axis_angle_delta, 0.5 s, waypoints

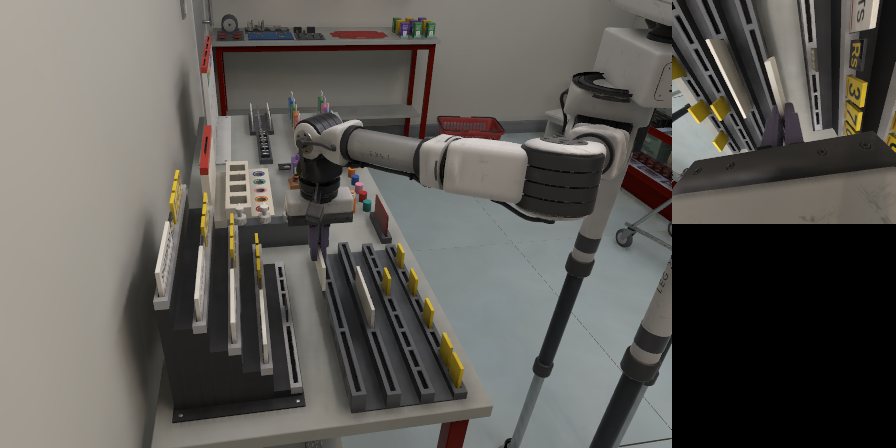R 720 101 130, 0 -1 -100, 97 23 0, 5. Base. Camera 661 870 656, 3 -86 -52, -100 -5 3

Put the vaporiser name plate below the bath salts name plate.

position: 2.3 13.4 -2.2; rotation: 0.98 -0.16 0.09 0.3; gripper: 0.0
base: 0.0 0.0 0.0
